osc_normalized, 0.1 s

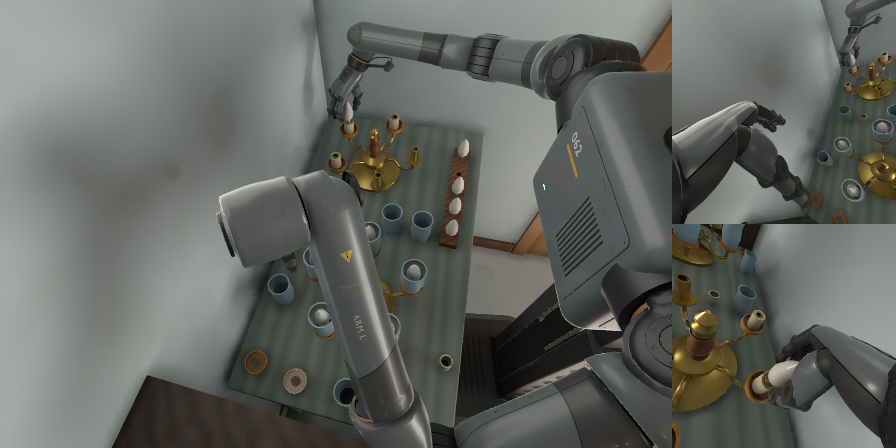R 507 -584 178, 0 -1 -100, 75 66 0, 43, tips 16 17 124, 26 76 125, 6 77 125, -13 40 66. L 559 48 524, 0 -1 -100, -62 78 -1, 96, tips 17 13 122, 29 -106 123, 6 -107 125, -13 -40 67. Base. Camera 394 319 1018, 12 -51 -86, -99 -8 -8

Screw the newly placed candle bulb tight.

[0.000, 0.000, 0.000, 0.000, 0.000, 0.000, 0.10, 0.000, 0.000, 0.000, 0.000, 0.000, 0.000, 0.000, 0.000, 0.000, 0.000, 0.000, 0.000, 0.000, 0.000, 0.000, 0.000, 0.000, 0.000, -1.00, 0.000, 0.000, 0.000, 0.000, 0.000, 0.000, 0.000, 0.000, 0.000, 0.000, 0.000, 0.000, 0.000, 0.000, 0.000]
